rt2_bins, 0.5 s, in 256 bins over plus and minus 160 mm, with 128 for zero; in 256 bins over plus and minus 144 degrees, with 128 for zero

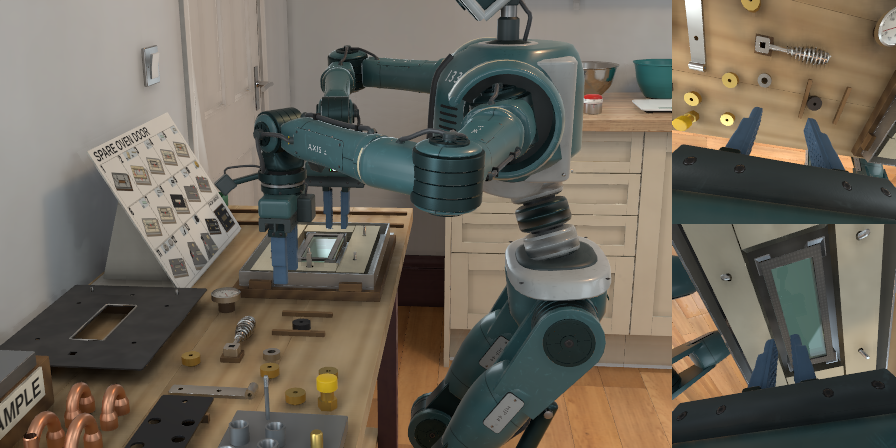R 338 -45 90, 1 0 -100, 100 -7 1, 18. L 373 337 128, 1 -1 -100, -8 -100 1, 53. Base. Camera 156 1567 558, 11 -95 -28, -99 -11 -2

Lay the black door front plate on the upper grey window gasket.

0 128 128 128 128 128 128 213 128 128 128 128 128 128 132 128 128 117
